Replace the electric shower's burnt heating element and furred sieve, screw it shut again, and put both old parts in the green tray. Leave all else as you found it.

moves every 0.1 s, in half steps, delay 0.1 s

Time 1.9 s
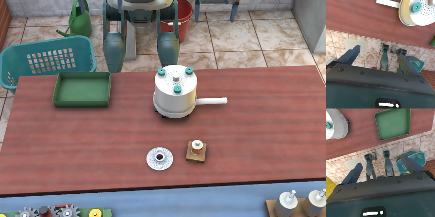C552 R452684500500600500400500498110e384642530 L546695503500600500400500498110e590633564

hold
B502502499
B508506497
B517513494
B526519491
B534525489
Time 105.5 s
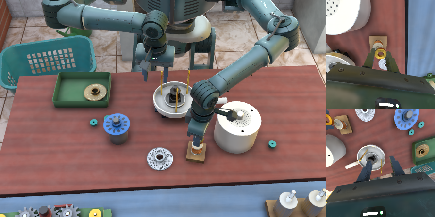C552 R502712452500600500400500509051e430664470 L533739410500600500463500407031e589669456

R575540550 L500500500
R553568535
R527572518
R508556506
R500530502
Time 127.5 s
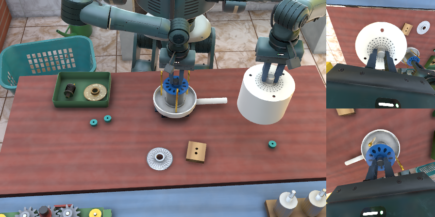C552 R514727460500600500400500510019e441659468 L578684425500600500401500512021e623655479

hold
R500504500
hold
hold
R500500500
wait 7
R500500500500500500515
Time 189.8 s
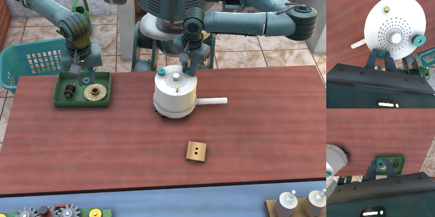C552 R444708442500600500403500475024e395660498 L526722467500600500422500563029e601663461

L500500500500394500500
L500500502500384500500e497480505
L500500500500382500500
L500500500500384500500
L500500500500382500500e499480504
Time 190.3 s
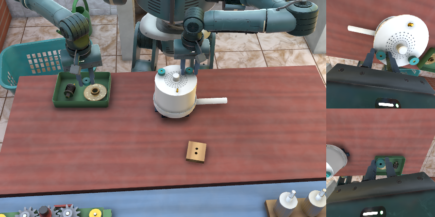C552 R444708442500600500403500475024e395660498 L526722467500600500401500485034e600659462

L500500500500382500500
L500500500500384502500
L500500500500384502500e499482506
L502500500500382500500
L500500500500382500500e494474508
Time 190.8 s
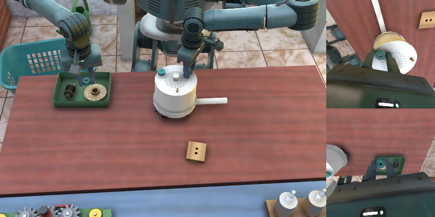C552 R444708441500600500403500475024e395660498 L526722467499600500463500407034e600655463

L500500500500384500500
L500500500498384500500
L500500500498384500500e496474509
L500500502500384500500
L500500500500382500500
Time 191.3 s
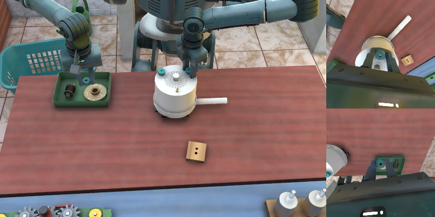C552 R444708442500600500403500475024e395660498 L526722467500600500570500429034e598647465

L502500500500384500500e494474510
L500500500500382500500
L500500500500384500500
L500500500498382500500e491472514
L502500500498382500500
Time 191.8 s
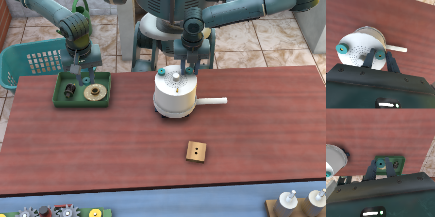C552 R444708442500600500403500475024e395660498 L526722468500600500599500514033e596643467

L502500500500384500500
L500500500500390500500e485468516
L500500500500430500500
L500500500500474500500
L500500500
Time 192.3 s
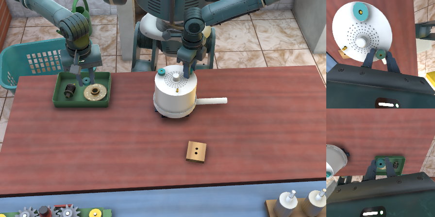C552 R444708442500600500403500475024e395660498 L526722468500600500547500588034e594635471

hold
L500500500500508500487
L500500500500544500500
L500500500500586500500
L500500502500608500500
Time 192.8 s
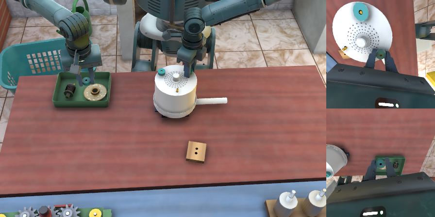C552 R444708441500600500403500475024e395660498 L526722467500600500563500577024e595638470

L500500502500614500500
L500500502500614500496e509524488
L501500504502614500500
L503500503502612500500
L503498503500608498500
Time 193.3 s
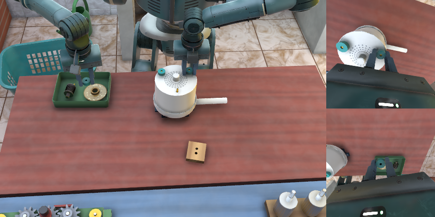C552 R444708441500600500403500475024e395660498 L526722467499600500599501488024e597645466

L503498503500584498500
L505498503501556498500
L505498503501540498500
L505498503501538498500
L505498503500538498500e502504500
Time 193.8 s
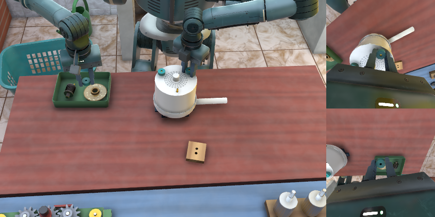C552 R444708441500600500403500475024e395660498 L526722467499600500574500433024e598649465

L505498503500542498500
L505498503500566498500
L507498503501594498500e505514497
L506498501501610498500
L506498501500612498500
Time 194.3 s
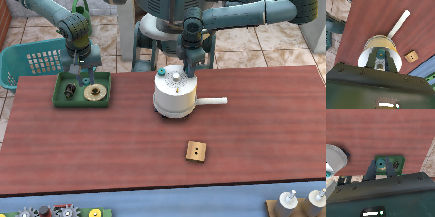C552 R444708441500600500403500475024e395660498 L526722467499600500523500403024e599652464

L506498501500614498500e505516495
L506498499500614498500
L506498499500612498500
L505498497500612498500
L505498497498614499500e501512498
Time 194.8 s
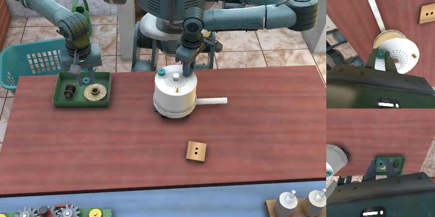C552 R444708442500600500403500475024e395660498 L526722468499600501430500429024e600658462

L503498497498608499500
L503498495498588499500
L503498495500568498500
L503498495500556498500
L501498496498552500500
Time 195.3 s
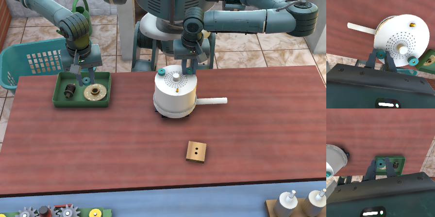C552 R444708442500600500403500475024e395660498 L526722468500600501400500501024e600661461

L501498496498552500500
L501498496498552500500e502500501
L501498496498552500500
L499498496498550500500
L500500500500500500500
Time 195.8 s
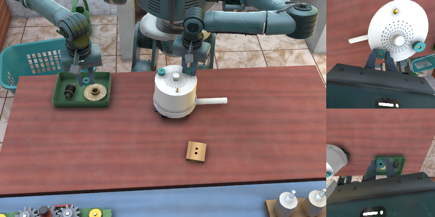C552 R444708442500600500403500475024e395660498 L526722468500600500411499545024e601663461

hold
hold
hold
hold
L500500500500498500516
hold
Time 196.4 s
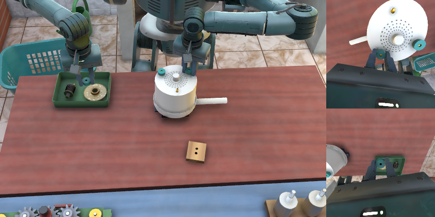C552 R444708441500600500403500475024e395660498 L526722468500600500409499542024e601662461

hold
hold
hold
hold
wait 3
R515502501 L502486500
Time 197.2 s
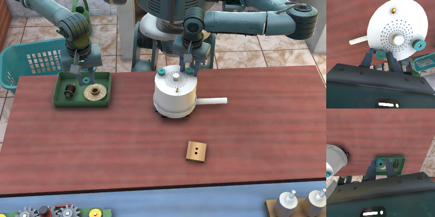C552 R444708442500600500403500475024e395660498 L526722468500600500409499541040e601662461

R537502502 L505466497500500500530
R566502503 L524450486
R593502503500502500500 L549446472
R608504504 L573458461500500498500e569492541
R612504505e565480446 L588476453e575504548
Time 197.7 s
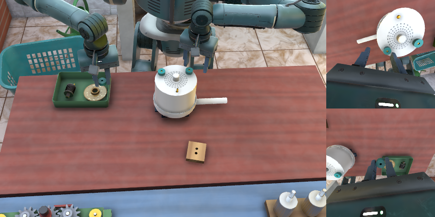C552 R462709442499600500403499476024e404658488 L535712463500600500409500541067e610659467

R612504505500502498500e570480449 L594492452e575518550
R612504503 L595496451e569524552
R612504503 L593496450e561520552
R610504503500502500500 L593494450
R610502503 L593492450
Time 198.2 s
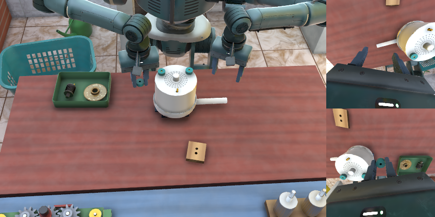C552 R488710442500600500403500477024e420655478 L557710451500600500409499542070e624663477

R610504503 L590494453
R602510505500502498500 L575496460
R591518504e581504479 L555498471
R560524502e555506487 L531498483
R529530501e527510492 L513498493
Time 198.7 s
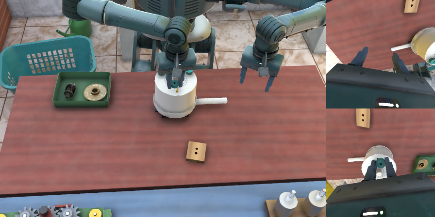C552 R514713443500600500402500479024e443655469 L576709441500600500409499542070e633668486

R504524499
R498512499
hold
hold
R499500502500498500500
R497500505500490500500
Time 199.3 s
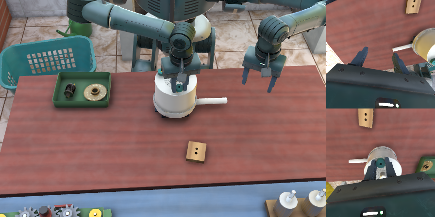C552 R516717443500600500402500479024e446656468 L577709441500600500409500542070e634668487

R497500507500482500500
R498500509500478502500
R498502511500478502500
R498502511500478500500
R498502509500480500500
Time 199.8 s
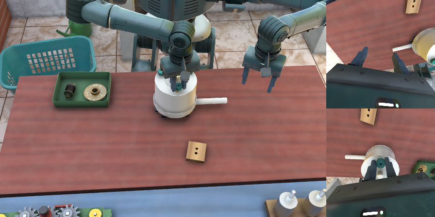C552 R516717445499600500407499463024e445657468 L577709441500600500409500542070e634668487

R497504505500480500500
R499508502500478500500
R500510500502478500500
R502512500502478500500
R502512500500478500500
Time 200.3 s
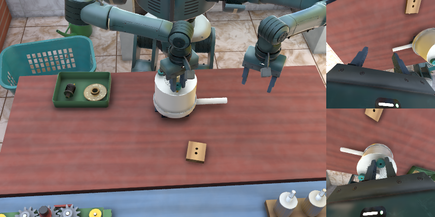C552 R515718446500600501416500446024e444659468 L577708441500600500409500542070e634668487

R500510500498478500500
R500510500500478500500
R500510500500478500500
R500510500500478500500
R500510500500480500500
